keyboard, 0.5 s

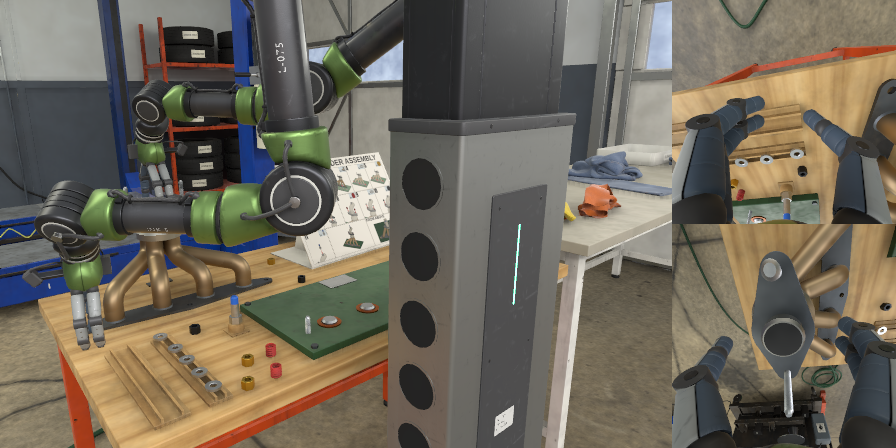R -428 235 1144, 0 100 0, 62 0 -78, 116, tips 0 -68 146, 12 66 147, -12 66 147. L -422 388 778, 0 100 0, -39 0 92, 43, tips 0 30 145, 12 -29 146, -12 -29 146. Base. Camera 453, 0 25 97, 100 1 0

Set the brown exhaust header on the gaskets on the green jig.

R> f22 x17 thumb 0 7 0 index 0 -8 0 middle 0 -8 0
